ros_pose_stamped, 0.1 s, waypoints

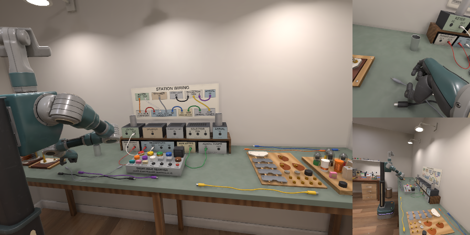R 369 223 54, 17 42 -89, 94 -34 2, 12, tips 17 28 106, 18 66 108, 6 44 74, -10 40 66, -22 39 60. Base. Camera -470 -698 529, 96 21 -21, 20 -98 -6
pose: {position: {x: 0.3686, y: 0.2234, z: 0.0542}, orientation: {x: -0.795, y: -0.561, z: -0.195, w: 0.124}}
gripper: {position: 0.0120}
thumb: {thumb_x: 0.0174, thumb_y: 0.0277, thumb_z: 0.1065}
index: {index_x: 0.0179, index_y: 0.0657, index_z: 0.1079}
middle: {middle_x: 0.0059, middle_y: 0.0438, middle_z: 0.0737}
ring: {ring_x: -0.0101, ring_y: 0.0401, ring_z: 0.0662}
little: {little_x: -0.0217, little_y: 0.0393, little_z: 0.0597}
base: {forward: 0.0000, left: 0.0000, turn_left: 0.000}

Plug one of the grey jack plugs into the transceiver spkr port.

pose: {position: {x: 0.3744, y: 0.2450, z: 0.0342}, orientation: {x: -0.797, y: -0.558, z: -0.193, w: 0.125}}
gripper: {position: 0.0116}
thumb: {thumb_x: 0.0175, thumb_y: 0.0280, thumb_z: 0.1064}
index: {index_x: 0.0173, index_y: 0.0664, index_z: 0.1077}
middle: {middle_x: 0.0058, middle_y: 0.0438, middle_z: 0.0730}
ring: {ring_x: -0.0102, ring_y: 0.0401, ring_z: 0.0660}
little: {little_x: -0.0215, little_y: 0.0393, little_z: 0.0597}
base: {forward: -0.0001, left: 0.0000, turn_left: 0.000}
